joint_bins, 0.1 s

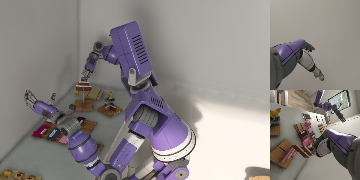R joints -3 75 52 92 122 -89 -103, 400 -458 210, 49 6 -87, -3 100 5, 0, tips 15 39 124, 24 51 126, 7 52 125, -11 43 56. L joints 56 27 1 122 63 -42 74, 549 133 412, 28 -95 17, -93 -31 -22, 96, tips 15 12 123, 21 -106 124, 4 -106 125, -13 -107 122. Torso joints 407. Base. Camera 255 1474 1166, -9 -88 -47, -100 5 8

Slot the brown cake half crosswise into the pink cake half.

128 129 127 128 128 129 130 0 128 128 128 128 128 128 128 128 128 128 128 128 128 128 128 128 128 128 128 255 128 128 128 128 128 128 128 128 128 128 128 128 128 128 128 128
